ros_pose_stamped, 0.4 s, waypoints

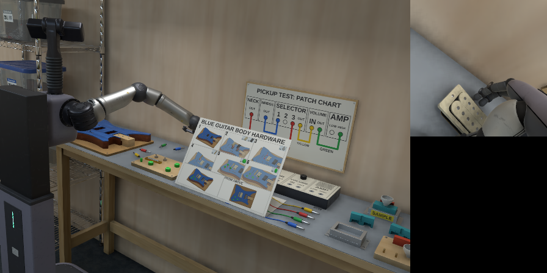R 591 -444 26, 0 0 -100, 93 -36 0, 56, tips 13 4 105, 20 74 106, 5 73 105, -9 34 56. Base. Camera -936 -1417 655, 80 52 -28, 56 -82 8
pose: {position: {x: 0.5914, y: -0.4440, z: 0.0258}, orientation: {x: -0.826, y: -0.564, z: 0.001, w: 0.001}}
gripper: {position: 0.0565}
thumb: {thumb_x: 0.0127, thumb_y: 0.0043, thumb_z: 0.1048}
index: {index_x: 0.0195, index_y: 0.0735, index_z: 0.1056}
middle: {middle_x: 0.0054, middle_y: 0.0733, middle_z: 0.1052}
ring: {ring_x: -0.0086, ring_y: 0.0339, ring_z: 0.0560}
base: {forward: 0.0000, left: 0.0000, turn_left: 0.000}

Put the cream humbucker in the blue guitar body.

pose: {position: {x: 0.5911, y: -0.4445, z: 0.0246}, orientation: {x: -0.826, y: -0.564, z: 0.001, w: -0.002}}
gripper: {position: 0.0455}
thumb: {thumb_x: 0.0128, thumb_y: 0.0083, thumb_z: 0.1049}
index: {index_x: 0.0195, index_y: 0.0682, index_z: 0.1056}
middle: {middle_x: 0.0054, middle_y: 0.0654, middle_z: 0.1052}
ring: {ring_x: -0.0086, ring_y: 0.0339, ring_z: 0.0563}
base: {forward: 0.0001, left: 0.0004, turn_left: 0.001}
